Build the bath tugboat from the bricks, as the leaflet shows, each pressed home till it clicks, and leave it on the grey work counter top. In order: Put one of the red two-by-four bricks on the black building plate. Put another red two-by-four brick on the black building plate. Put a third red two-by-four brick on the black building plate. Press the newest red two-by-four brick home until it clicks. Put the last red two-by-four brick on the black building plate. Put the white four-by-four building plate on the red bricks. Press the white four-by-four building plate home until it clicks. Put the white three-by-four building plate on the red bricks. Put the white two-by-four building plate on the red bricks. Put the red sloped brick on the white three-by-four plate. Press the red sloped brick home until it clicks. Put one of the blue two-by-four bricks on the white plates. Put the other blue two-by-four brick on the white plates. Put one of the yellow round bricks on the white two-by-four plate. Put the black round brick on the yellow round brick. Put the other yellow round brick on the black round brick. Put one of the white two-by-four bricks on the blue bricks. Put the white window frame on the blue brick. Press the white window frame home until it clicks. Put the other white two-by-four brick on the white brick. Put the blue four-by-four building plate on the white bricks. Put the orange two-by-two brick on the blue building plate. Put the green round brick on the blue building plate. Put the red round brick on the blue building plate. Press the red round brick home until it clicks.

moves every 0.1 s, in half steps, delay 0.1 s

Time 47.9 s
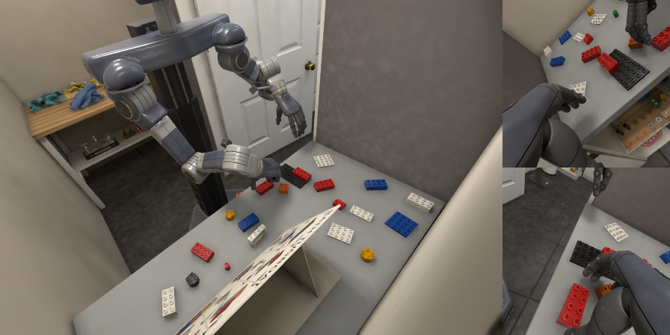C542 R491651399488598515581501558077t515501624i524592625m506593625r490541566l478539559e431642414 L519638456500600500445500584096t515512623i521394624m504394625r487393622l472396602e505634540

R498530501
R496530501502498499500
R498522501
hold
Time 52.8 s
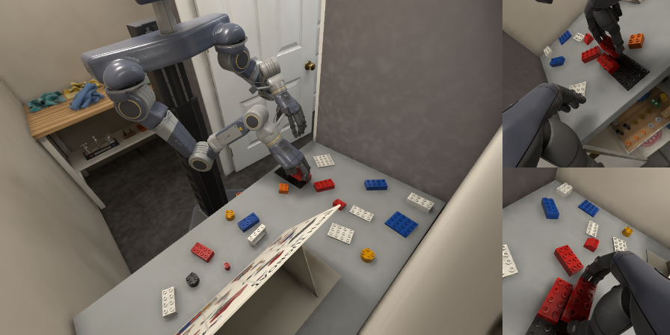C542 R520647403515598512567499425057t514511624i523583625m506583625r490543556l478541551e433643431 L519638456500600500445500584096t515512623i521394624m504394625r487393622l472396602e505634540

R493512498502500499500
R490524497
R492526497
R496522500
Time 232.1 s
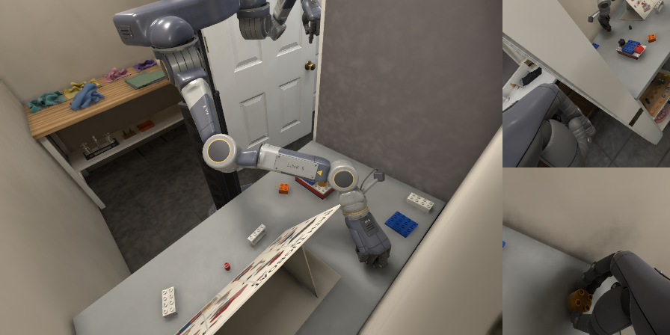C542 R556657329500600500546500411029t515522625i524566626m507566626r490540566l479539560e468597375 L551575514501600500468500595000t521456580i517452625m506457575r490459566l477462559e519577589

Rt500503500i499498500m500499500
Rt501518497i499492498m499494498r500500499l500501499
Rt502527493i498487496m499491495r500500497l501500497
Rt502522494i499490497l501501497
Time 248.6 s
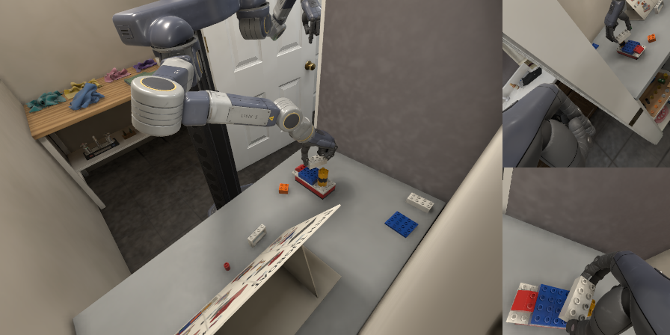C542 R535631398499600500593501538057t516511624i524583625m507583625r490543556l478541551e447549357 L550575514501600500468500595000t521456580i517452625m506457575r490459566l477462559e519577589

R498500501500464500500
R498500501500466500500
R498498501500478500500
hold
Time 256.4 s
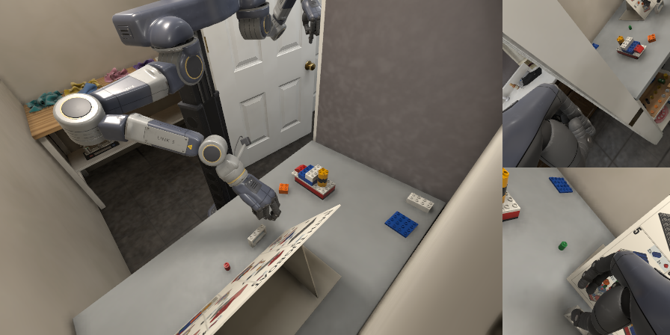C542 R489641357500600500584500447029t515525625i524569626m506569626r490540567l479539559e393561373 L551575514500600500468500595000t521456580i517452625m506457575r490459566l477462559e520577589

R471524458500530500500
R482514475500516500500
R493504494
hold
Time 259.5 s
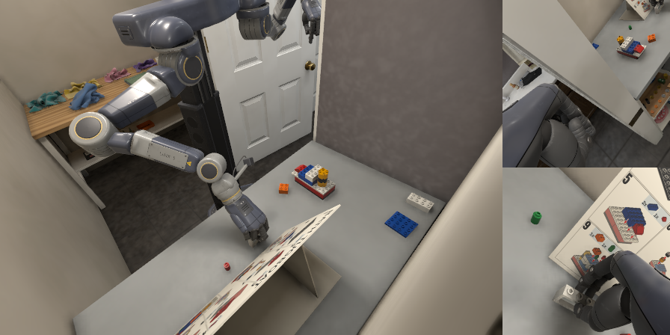C542 R483652349500600500571500430010t515534624i525558626m506559625r490540561l479540555e391574378 L551575514501600500468500595000t521456580i517452625m506457575r490459566l477462559e520577589

Rr500500497l500500498
R498496501
R499476503
R504454509r500501498l500501498
R519440527499502498500e505476490
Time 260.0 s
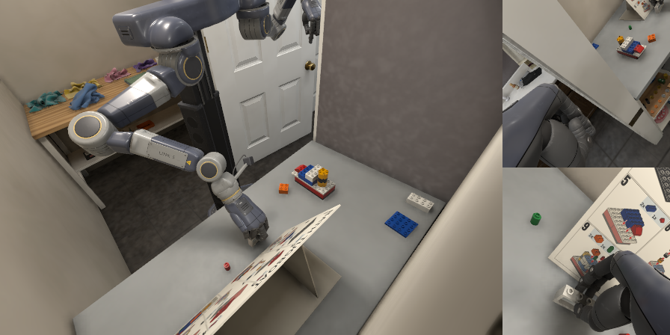C542 R483649349500600500571500430010t515534624i525558626m506559625r491540558l479540553e390571378 L551575514501600500468500595000t521456580i517452625m506457575r490459566l477462559e520577589

R536436548499506498500e519490482
R549442565500506500500t504526489i497486494r499501499l500501499
R556452572500504500500
R561462579500504500500e573526456
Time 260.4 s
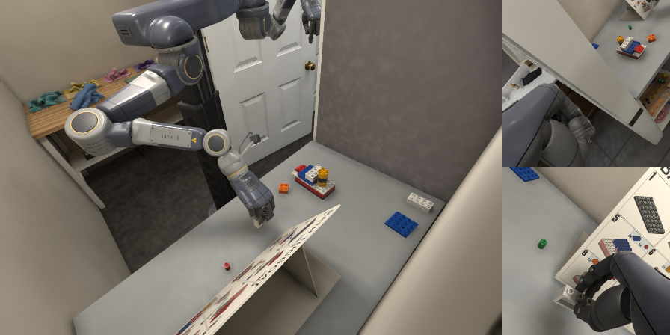C542 R491637358500600500569500428010t515534624i525558626m506559625r490541557l479541551e395571374 L550575514501600500468500595000t521456580i517452625m506457575r490459566l477462559e520577589

R562468581500504500500r500502500e591526453
R562472581500504500500e608528458
R563476583e622528465
R563480583500504500500e632528474
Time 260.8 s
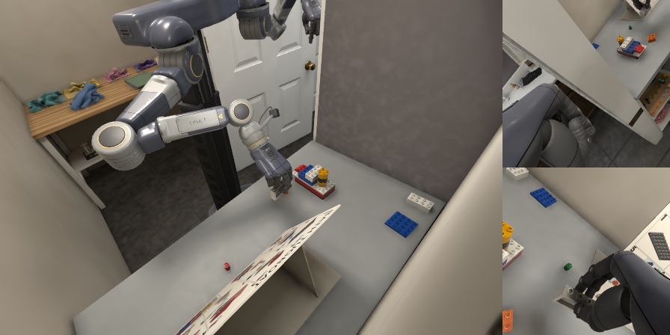C542 R507629378500600500567499425010t515534624i525558626m506560625r490543556l478542551e421579363 L551575514501600500468500595000t521456580i517452625m506457575r490459566l477462559e520577589

R563482583e639526488
R563486585500504500500e643522502
R561492584502504499500e637520519
R555500573502504499500e616516527
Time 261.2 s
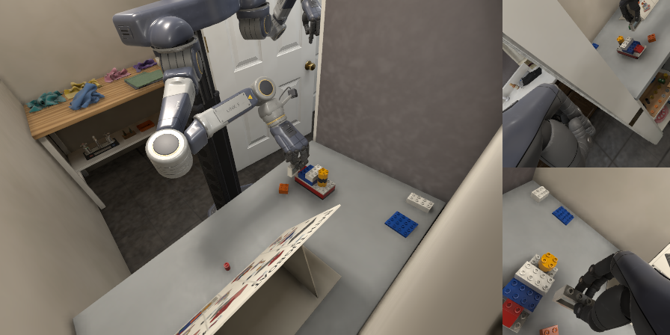C542 R520626394500600500565500424010t515534624i525558626m506560625r490543556l478542551e444583361 L551575514501600500468500595000t521456580i517452625m506457575r490459566l477462559e520577589

R542506557500504500500
R521504532
hold
hold
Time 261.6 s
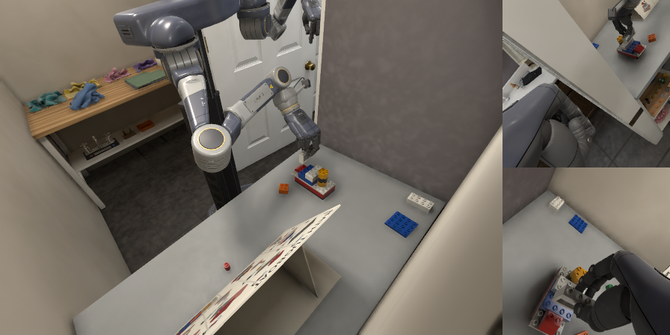C542 R529626406500600500562500422010t515534624i525558626m506560625r490543556l478542551e464586366 L551575514500600500468500595000t521456580i517452625m506457575r490459566l477462559e520577589

hold
hold
hold
R497500499
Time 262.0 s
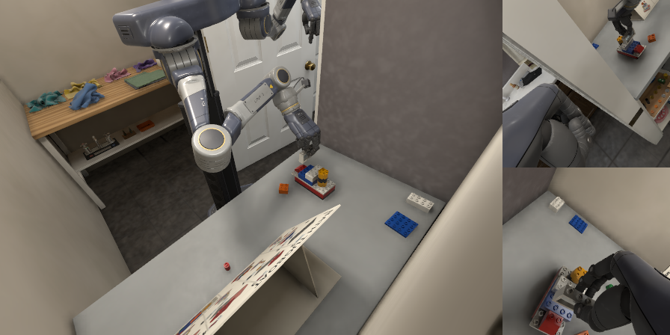C542 R529626406500600500563500422010t515534624i525558626m506560625r490543556l478542551e464586366 L551575514501600500468500595000t521456580i517452625m506457575r490459566l477462559e520577589

R497500497500502500500
hold
hold
Rt505526489i496485494r500500499
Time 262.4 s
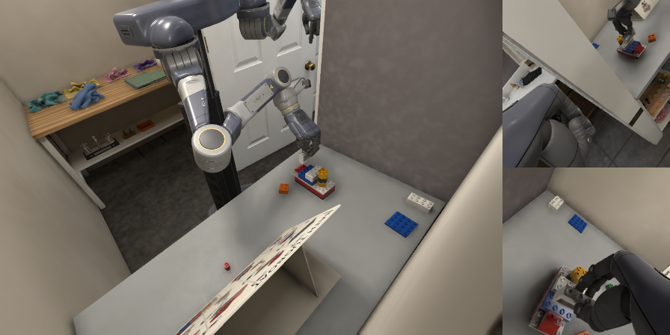C542 R529626406500600500562500421010t515534624i525558626m506560625r490543556l478542551e464586366 L551575514500600500468500595000t521456580i517452625m506457575r490459566l477462559e520577589

hold
R498510501
R496528501497502499500
R496538500497506499500
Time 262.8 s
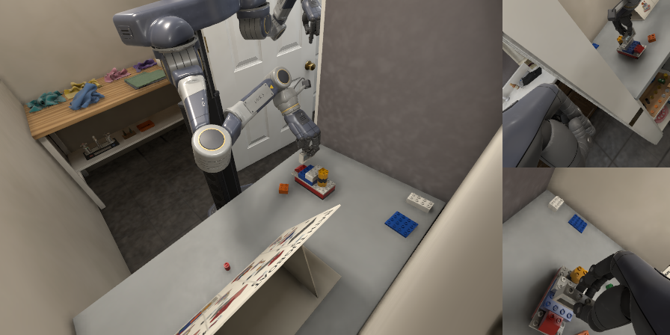C542 R529627406500600500562500421010t516534624i524559626m506559625r490543556l478542550e463586367 L551575514500600500468500595000t521456580i517452625m506457575r490459566l477462559e520577589

R496538500497506499500
R496532501e500508504
R496524501499502498500
R496518500
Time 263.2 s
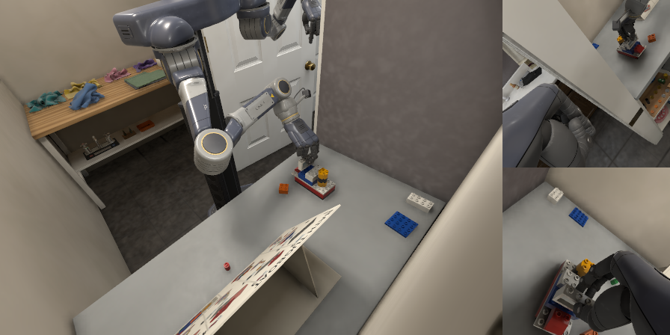C542 R529636406500600498559498419010t516534624i524559626m506559625r490543556l478542550e463590368 L551575514500600500468500595000t521456580i517452625m506457575r490459566l477462559e520577589

R497512499
R497506499
hold
hold
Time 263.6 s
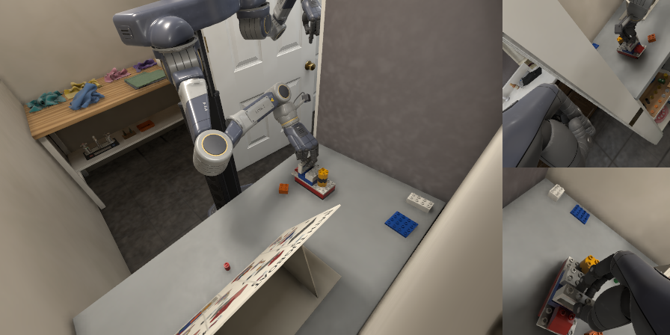C542 R529639406501600498559498419010t516534624i524559626m506559625r490543556l478542550e462591368 L551575514501600500468500595000t521456580i517452625m506457575r490459566l477462559e520577589

hold
hold
R497498499
R497496499500498500500
R497496499500494500500
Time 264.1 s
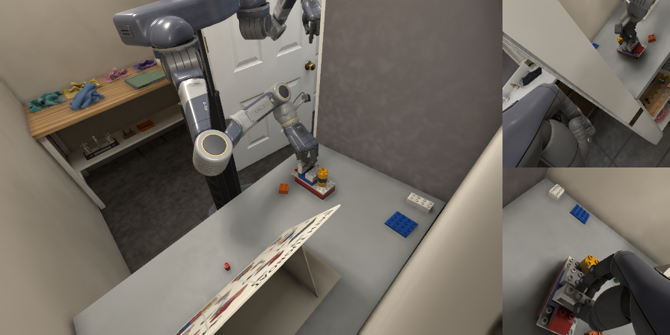C542 R529638406501600498559498419010t516534624i524559626m506559625r490543556l478542550e462591368 L551575514500600500468500595000t521456580i517452625m506457575r490459566l477462559e520577589

R497498499t503525490
R497504499
R498510501502498499500
R498514501
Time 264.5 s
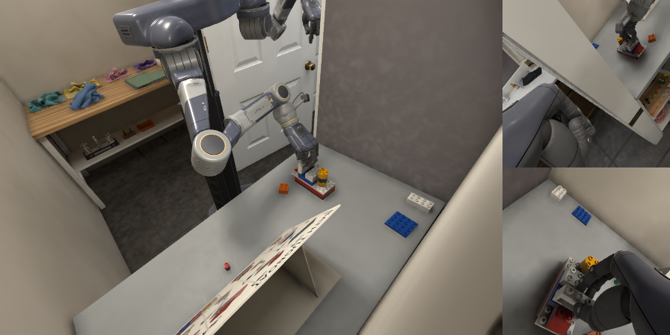C542 R529639406501600498561498421010t516534624i524558626m506559625r490543556l478542550e461590368 L551575514500600500468500595000t521456580i517452625m506457575r490459566l477462559e520577589

R496520500500500500500
R496524500
R498524501
R498522501m500490496
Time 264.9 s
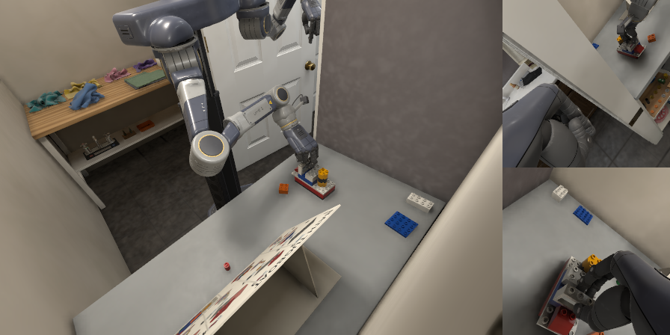C542 R529640406502600498561497421009t516534624i524558626m506559624r490543556l478542550e460591368 L550575514501600500468500595000t521456580i517452625m506457575r490459566l477462559e520577589

R497504499t502517493m500493497
hold
hold
hold
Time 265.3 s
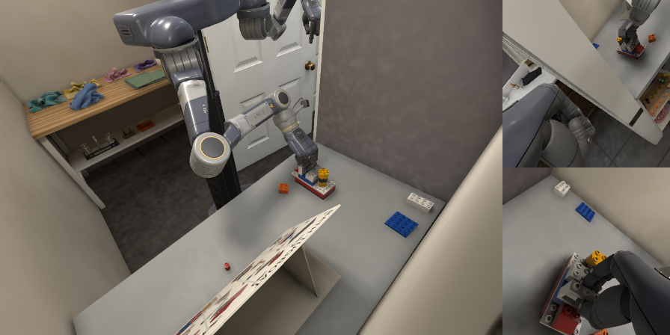C542 R529643406501600498561498421000t517541622i523554624m507554623r490543556l478542550e460592368 L551575514500600500468500595000t521456580i517452625m506457575r490459566l477462559e520577589

hold
hold
Rt503527486i497485493m498488493l500500501
Rt502522490i497487495m499490495
Rt501507497i499496498m500497498l501500500
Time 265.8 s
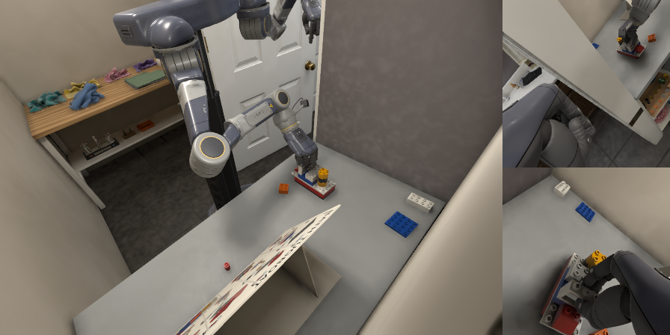C542 R528643406501600498561498421000t517541622i523553624m505554623r490543556l478542550e460592368 L551575514500600500468500595000t521456580i517452625m506457575r490459566l477462559e520577589

Rt501499500i500501500m502501500l500500499
Rt500498500i500502500m501502500
Rt500497500i500503500m501503500
Rt500496500i500504500m501505500
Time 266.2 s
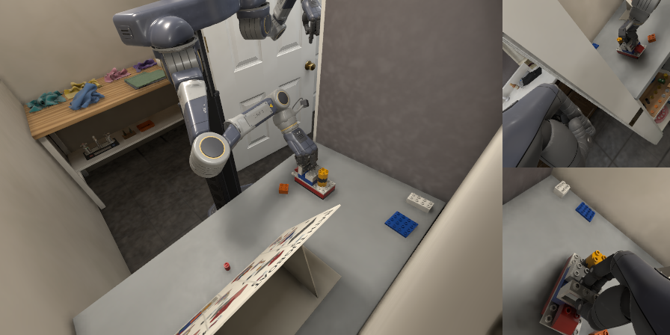C542 R528643406501600498561498421001t517539623i523555624m506555623r490543555l478542550e460592368 L551575514500600500468500595000t521456580i517452625m506457575r490459566l477462559e520577589

Rt499492501i500508501m500509502r500497503l500500503
Rt499492502i500508501m500511503r500498506l501497504
Rt499494501m499510503r500499505l501499505
Rt499496501m499508502r500500503l501498504
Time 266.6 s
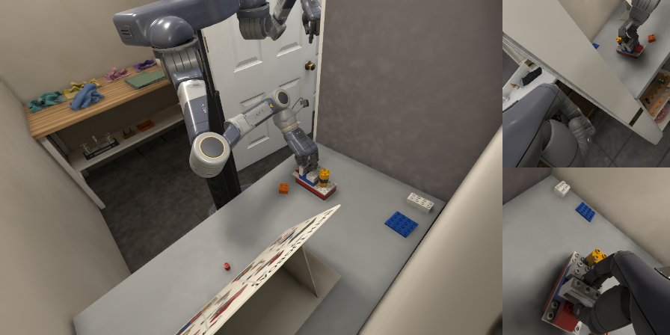C542 R528643406501600498561498421016t516532624i523563625m507563624r490541558l478541553e460592368 L551575514501600500468500595000t521456580i517452625m506457575r490459566l477462559e520577589

R497496499r500501504l501498503
R497484499l501499503e505488496
R498474501i501500500m500500501r500500502
R498482501m500496500r500500502
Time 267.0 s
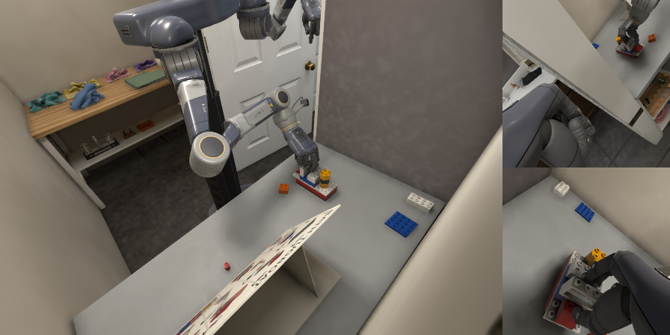C542 R529641406501600498561498421025t515528625i523566625m506571626r490542564l479538558e461590368 L551575514500600500468500595000t521456580i517452625m506457575r490459566l477462559e520577589

R498494501m500495499r500499501l500500501
Rr500499501
Rr500499501l500500501
R497496499i499500500
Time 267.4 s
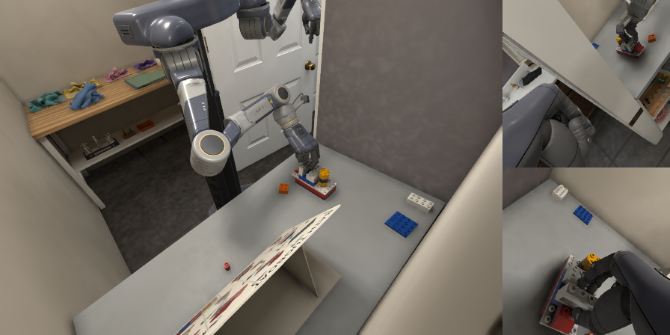C542 R529639406501600498561498421024t515528625i524566625m506567626r490541565l479538559e461590368 L551575514500600500468500595000t521456580i517452625m506457575r490459566l477462559e519577589

R496486500
R496476501
R498468501
R498466501
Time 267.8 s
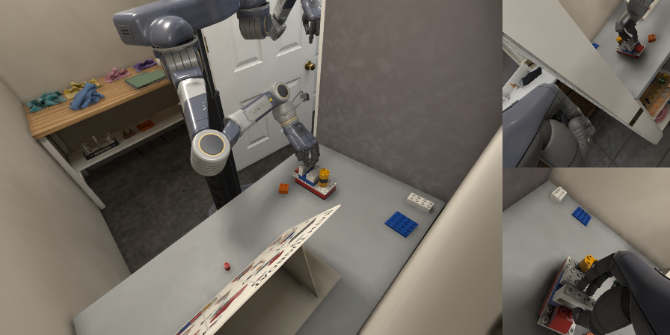C542 R528637406501600498561498421023t515528625i523566625m506566625r490540566l479538559e461590367 L551575514500600500468500595000t521456580i517452625m506457575r490459566l477462559e520577589

R498478501
R498492501
R497498499
hold
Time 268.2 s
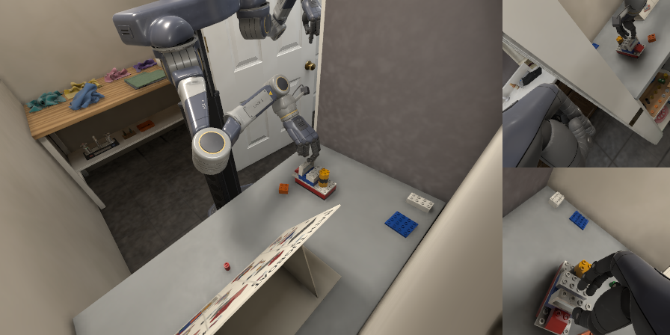C542 R528632406501600498561498421023t515528625i523566625m506566625r490540566l479538559e462588367 L551575514500600500468500595000t521456580i517452625m506457575r490459566l477462559e520577589

hold
Rt515506500i501511501m501505502r500500501
Rt539523492i503535499m501528505r499500517l500500505
Rt549542476i503559486m500560496r496527548l496509530
Rt535555461i502559475m498571481r492579546l487542544
